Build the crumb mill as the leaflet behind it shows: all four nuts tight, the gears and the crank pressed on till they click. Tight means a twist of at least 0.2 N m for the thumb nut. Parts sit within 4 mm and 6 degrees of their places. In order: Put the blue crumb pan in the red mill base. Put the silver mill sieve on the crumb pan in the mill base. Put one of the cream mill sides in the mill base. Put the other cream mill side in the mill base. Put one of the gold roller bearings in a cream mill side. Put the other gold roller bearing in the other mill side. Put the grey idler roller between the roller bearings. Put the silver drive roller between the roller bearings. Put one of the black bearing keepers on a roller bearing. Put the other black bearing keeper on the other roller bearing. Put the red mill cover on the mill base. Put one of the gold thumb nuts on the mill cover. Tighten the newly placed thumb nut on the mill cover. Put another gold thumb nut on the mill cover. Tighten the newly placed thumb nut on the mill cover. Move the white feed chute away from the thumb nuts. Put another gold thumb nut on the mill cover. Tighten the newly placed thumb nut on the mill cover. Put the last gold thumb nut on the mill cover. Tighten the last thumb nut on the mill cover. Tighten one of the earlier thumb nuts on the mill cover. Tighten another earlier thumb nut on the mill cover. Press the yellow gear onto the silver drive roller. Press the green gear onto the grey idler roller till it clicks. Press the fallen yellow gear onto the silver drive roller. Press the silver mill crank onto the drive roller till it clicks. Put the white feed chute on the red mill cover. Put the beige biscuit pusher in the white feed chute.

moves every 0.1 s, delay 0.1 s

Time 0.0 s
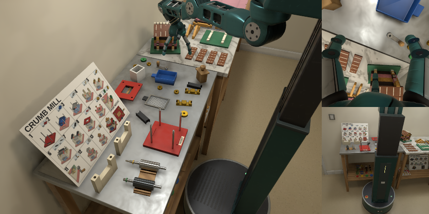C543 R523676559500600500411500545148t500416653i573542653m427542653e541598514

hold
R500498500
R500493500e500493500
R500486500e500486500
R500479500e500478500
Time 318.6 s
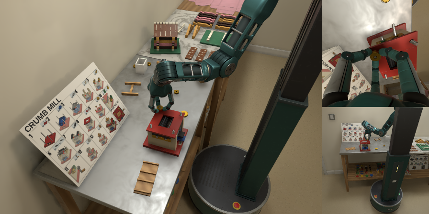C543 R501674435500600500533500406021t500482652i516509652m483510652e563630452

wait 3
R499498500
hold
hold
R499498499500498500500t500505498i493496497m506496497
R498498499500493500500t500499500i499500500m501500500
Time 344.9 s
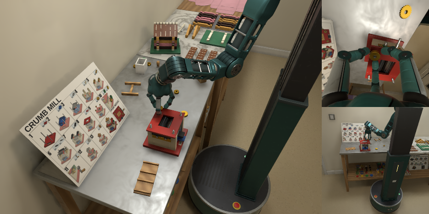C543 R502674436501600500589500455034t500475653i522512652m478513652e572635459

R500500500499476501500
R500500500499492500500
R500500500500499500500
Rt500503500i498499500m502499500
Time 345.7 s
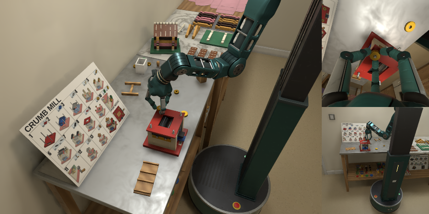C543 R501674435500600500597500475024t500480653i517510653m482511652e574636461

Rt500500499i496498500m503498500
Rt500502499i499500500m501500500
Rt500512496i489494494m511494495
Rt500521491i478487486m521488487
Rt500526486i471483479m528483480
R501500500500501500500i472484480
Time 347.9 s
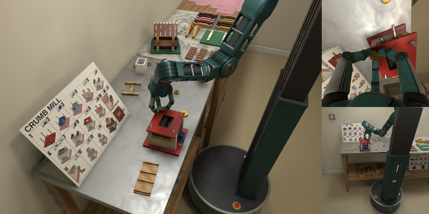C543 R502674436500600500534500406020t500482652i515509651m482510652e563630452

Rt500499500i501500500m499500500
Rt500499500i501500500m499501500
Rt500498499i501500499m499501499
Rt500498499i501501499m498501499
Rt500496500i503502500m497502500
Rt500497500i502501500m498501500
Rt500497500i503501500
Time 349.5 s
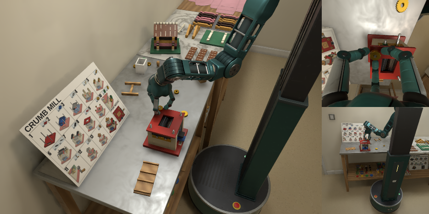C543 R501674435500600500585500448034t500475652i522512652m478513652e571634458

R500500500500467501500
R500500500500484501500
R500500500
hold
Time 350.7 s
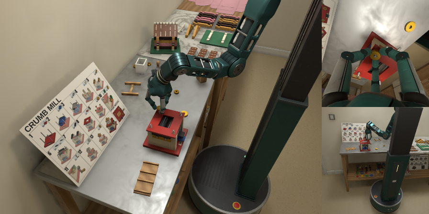C543 R501674435500600500597500475023t500480652i517510653m484510653e574636461

Rt500524486i471483478m530483478
Rt500517491i478487486m523487485
R500499500500506500500
R500499500500515500500t500519490i476486484m525485483
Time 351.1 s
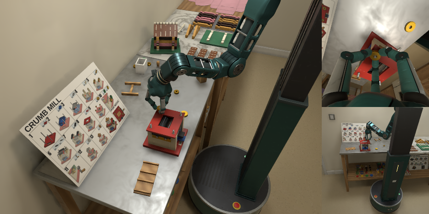C543 R501674435500600500596500472020t500482651i516509652m484509652e574636460

R500499500500522500500t500521489i473485482m528484481
R500499500500527500500t500522488i472484480m529483479
R500499500500529500500
R500499500500529500500
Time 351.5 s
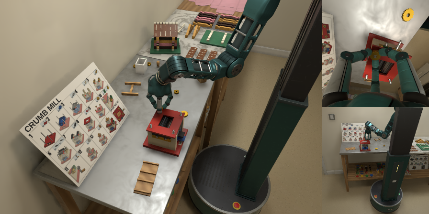C543 R501674435500600500580500439020t500482652i515509652m485509652e570634457

R500499500500529500500
R500499501500529500500
R500500501500527500500
R500500500500525500500
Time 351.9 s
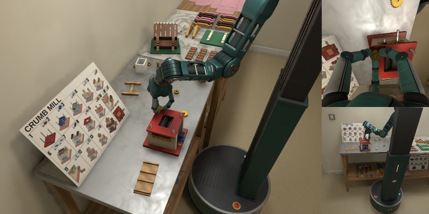C543 R501674435499600500545500411020t500481652i515509651m485509652e565631454

R500499501500519500500
Rt500524487i474485481m528483480
hold
hold
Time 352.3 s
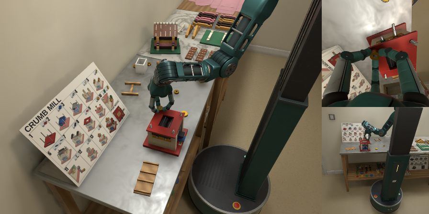C543 R501674435499600500534500406020t500481652i515509651m485509652e563630452

Rt500512494i486491492m515491491
Rt500499500i499500500m501500500
Ri501500500m499500500
Rt500498500i501500500m499501500
Rt500498500i501501500
Rt500497499i501501499m499501499
Rt500498500i502501499m498501499
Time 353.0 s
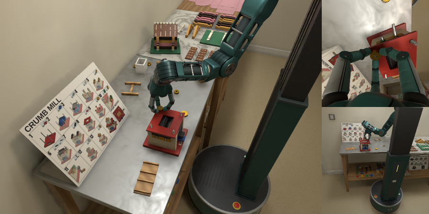C543 R501674435499600500534500406027t500477651i518511652m481511652e563630452

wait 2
Rt500499501i502501501m498501501
R500500500500499500500i502501501
R500500500500497500500t500499500i502501501
R500500500500488500500
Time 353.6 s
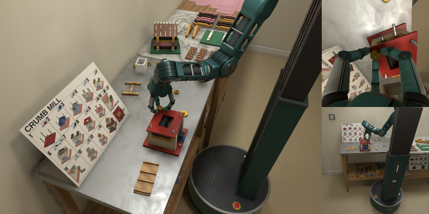C543 R501674435499600500536500407032t500475653i521512652m479512652e563630452

R500501500500474499500
R500501501500464500500
R500500501500459500500
R501499501500458500500
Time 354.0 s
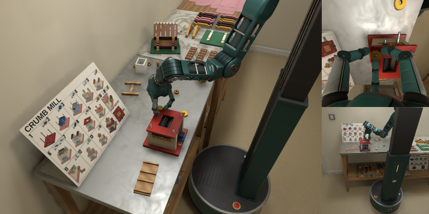C543 R501674435500600500575500434033t500475652i521512652m479512653e569633456

R501500500500457501500
R500500500500467501500
R500500501500484501500
hold
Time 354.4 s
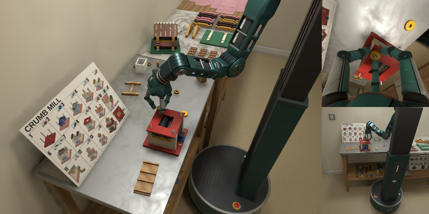C543 R501674435499600500597501475033t500475652i521512652m479512653e574636461

hold
Rt500504500i496498500m504497500
hold
Rt500504500i496498500m505497500
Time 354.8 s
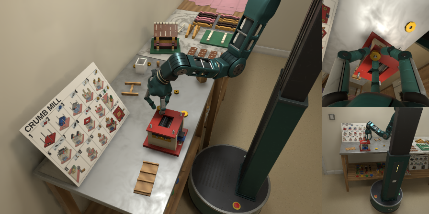C543 R501674435499600500597501475027t500478652i519511652m481511653e574636461

Rt500504500i496498500m505497500
Rt500504500i496498500m500500499
Rt500501500i499499500m503498499
Rt500508496i488493494m514492493
Rt500515492i480488487m523487486
R500500500500505500500t500516491i479488486m524486485
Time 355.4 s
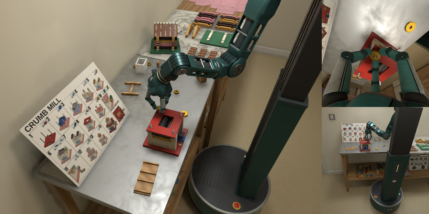C543 R501674435499600500597501475021t500482652i516509652m484509653e574636461

R500500500500515500500m523487486
R500499500500523500500i480489488
R500499500500527500500t500517491i477487485m525486484
R499499500500528500500t500520489i475486483m527484481
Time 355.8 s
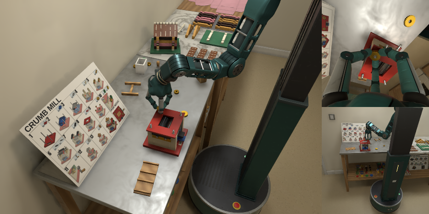C543 R501674435499600500588500453021t500481651i516509652m484509652e572635458

R499499500500529500500t500523487i473484480m531482478
R499499500500529500500i473485481
R499499500500529499500t500522488m529483479
R499499501500527499500
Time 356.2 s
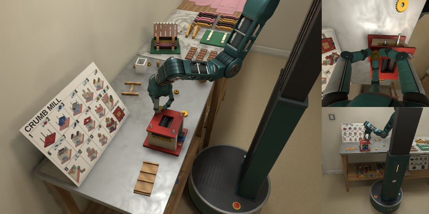C543 R501674435499600500561500421020t500482651i515509651m484509652e566632454

R499500501500525500500
R500500501501518500500
R500500501501509500500
hold
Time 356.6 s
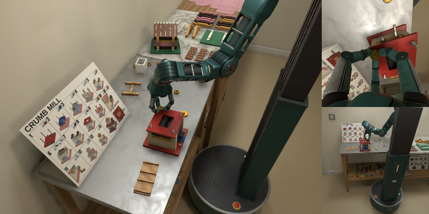C543 R501674435500600500535501406020t500482651i516509652m484509652e563630452

hold
Rt500517491i478487486m522487486
Rt500506497i492495496m508495496
Rt500499500i501500500m499500500
Rt500499500
Rt500498500i501501500m499501500
R500500500t500498500i501501500m499501500
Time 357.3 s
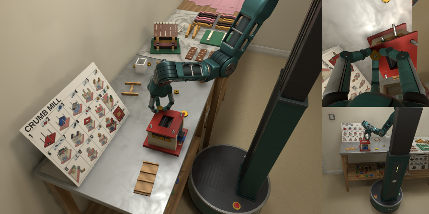C543 R501674436500600501534501406025t500479651i518511652m482511653e563630452

Rt500497500i502501500
Rt500499500m499501499
hold
Rt500499500i501501500m498501500
Rt500498501
Ri501501500m498501501
hold
Rt500499500
hold
R500498501
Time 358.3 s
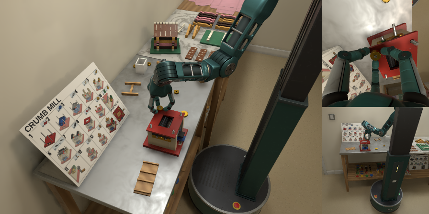C543 R501674435500600501534501406032t500475652i521512652m479512653e563630452

R499490502
R497484506500500501500t500497500i503502500m497502500
R497487519502502501500
R500495534503504500500
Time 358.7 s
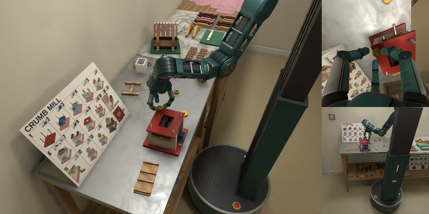C543 R500669439499600502532502405037t500473652i523513652m477513653e562630453

R505505543502505498500
R510511548499506497500
R516516549495505497500
R519520547493504498500
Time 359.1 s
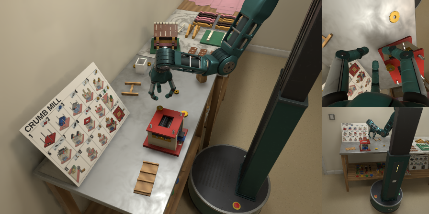C543 R504673459502600499525499403039t500472652i524514652m476514653e567634463

R520522545494505500500
R520521544496506502500
R519520542499506502500
R518519539501506501500
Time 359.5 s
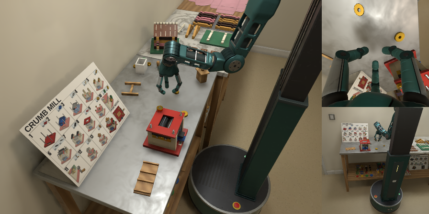C543 R513683478501600492517492402039t500472652i524514652m476514653e579638472

R517517534503506501500
R516515529504505501500
R514513524505504500500
R512512520504504500500
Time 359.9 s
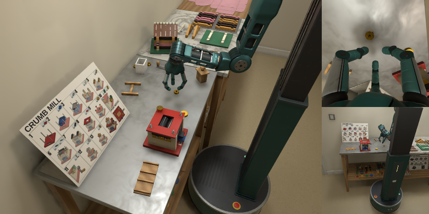C543 R519689492500600497510497401039t500472652i524514652m476514653e587639474

R509511514503503500500
R506509510503502500500
R503505505
hold
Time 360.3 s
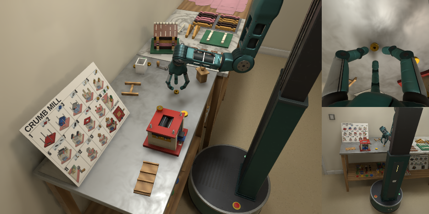C543 R522693497499600500506500400039t500472652i524514652m476514653e589640474

hold
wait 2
R500508500500500499500
R500516501
R500518501
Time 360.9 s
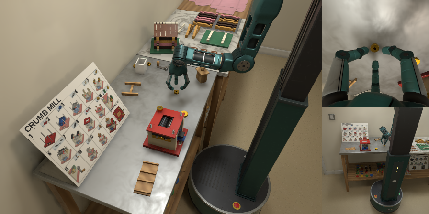C543 R522697497501600500506500400039t500472652i524514652m476514653e589640474

R500516500
R500514500
R500511500
hold
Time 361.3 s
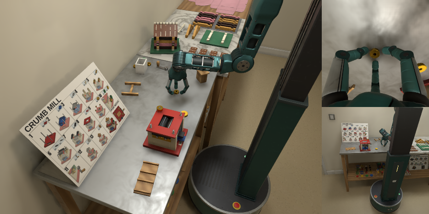C543 R522703497500600500506500400039t500472652i524514652m476514653e589640474

R500501500
hold
Rt500505500i496498500m505497500
hold
Rt500505500i496498500m505497500
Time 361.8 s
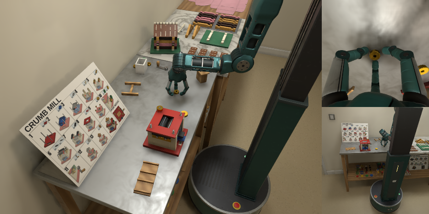C543 R522703497500600500506500400035t500475652i522513652m478513653e589640474

Rt500505500i496498500m505497499
Rt500505500i496498500m505497499
Rt500505500i496498500m505497500
Rt500499500i496498500m499500500
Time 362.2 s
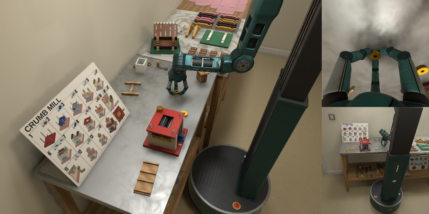C543 R522703497500600500506500400024t500480653i518510653m483510653e589640474

Rt500503499i497498499m503498499
Rt500506497i493496496m507496496
Rt500508497m509495496
hold
hold
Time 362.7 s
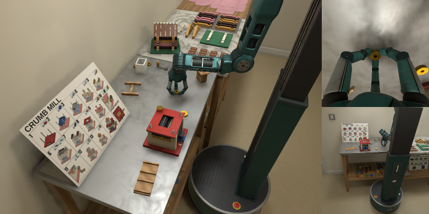C543 R522703497500600500506500400022t500481652i517510652m484509652e589640474

R500499500
R500497500i493496497
R500492500
R500486500
R500479500
